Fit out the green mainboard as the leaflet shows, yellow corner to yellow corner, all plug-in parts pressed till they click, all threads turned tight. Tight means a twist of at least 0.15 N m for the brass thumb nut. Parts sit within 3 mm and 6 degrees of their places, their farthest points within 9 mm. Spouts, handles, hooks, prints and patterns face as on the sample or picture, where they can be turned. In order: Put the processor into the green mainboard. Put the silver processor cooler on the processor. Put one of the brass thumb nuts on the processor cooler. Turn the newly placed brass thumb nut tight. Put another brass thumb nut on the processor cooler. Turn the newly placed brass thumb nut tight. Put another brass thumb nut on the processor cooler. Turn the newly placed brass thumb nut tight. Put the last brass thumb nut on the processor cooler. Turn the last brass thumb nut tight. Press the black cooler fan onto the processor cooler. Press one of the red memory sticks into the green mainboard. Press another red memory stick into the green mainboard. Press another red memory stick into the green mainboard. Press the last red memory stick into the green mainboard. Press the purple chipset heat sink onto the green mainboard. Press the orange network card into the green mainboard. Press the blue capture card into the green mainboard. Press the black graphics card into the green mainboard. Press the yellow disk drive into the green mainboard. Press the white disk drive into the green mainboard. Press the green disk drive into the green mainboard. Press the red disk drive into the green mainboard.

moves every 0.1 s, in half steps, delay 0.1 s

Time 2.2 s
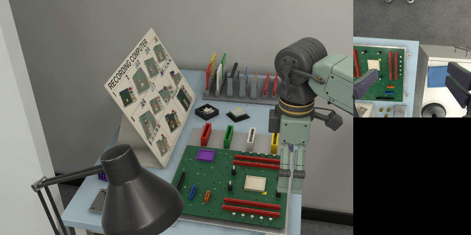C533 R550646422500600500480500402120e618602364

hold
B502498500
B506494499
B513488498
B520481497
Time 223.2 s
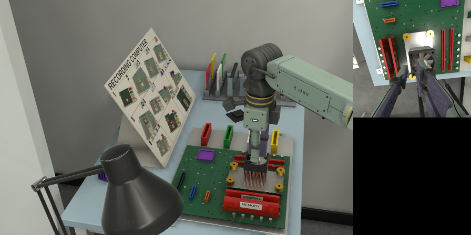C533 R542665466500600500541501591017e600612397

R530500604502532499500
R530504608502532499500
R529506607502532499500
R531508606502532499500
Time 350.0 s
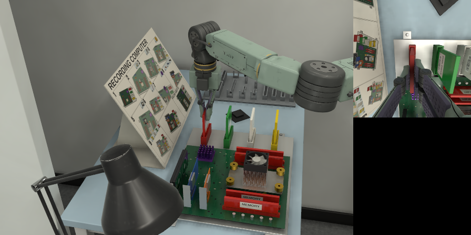C533 R514676528500600500597500475006e572619460

R498510501
R498502501
R498496501
hold
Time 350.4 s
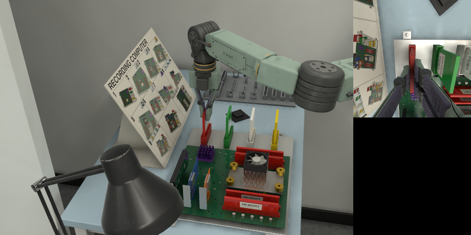C533 R514676528500600500597500475006e572619459

hold
R498496501500500500512
hold
R500496500
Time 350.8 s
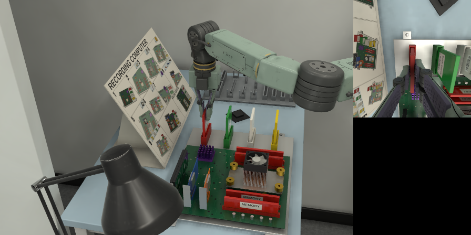C533 R514675528500600500597500475011e572618460

hold
R500496500
R500488500
R500472500
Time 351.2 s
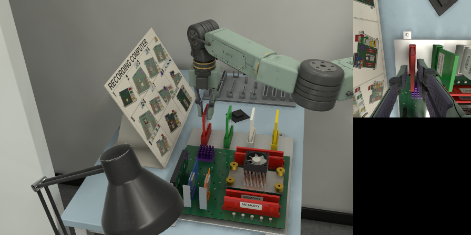C533 R514674528501600500597499475018e572618460

R500454500
R500436500500500500540
R500426500500500500540
R500420500500500500540
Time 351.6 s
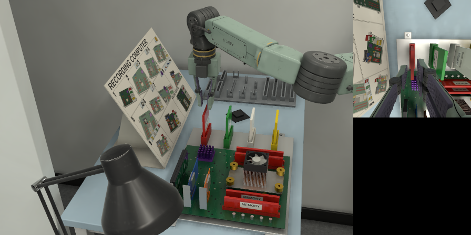C533 R514663528500600500597500475019e572614460

R501428502500500500538
R500442500
R500462500
R499480498
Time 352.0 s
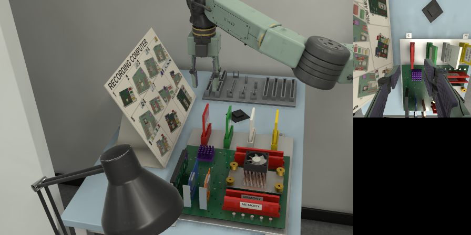C533 R514649529500600500597500475051e573606463

hold
hold
hold
hold
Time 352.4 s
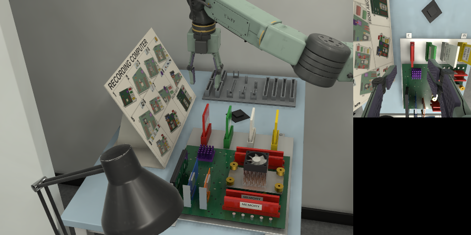C533 R514647528500600500597500475060e573605463

hold
hold
hold
hold
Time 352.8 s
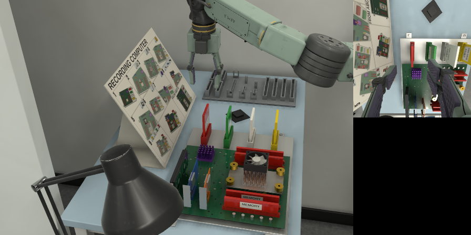C533 R514647528500600500597500475060e573605463

hold
hold
hold
hold
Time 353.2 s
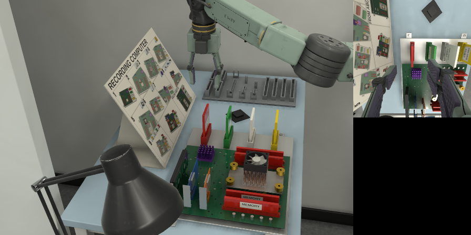C533 R514647528500600500597500475060e573605463

done
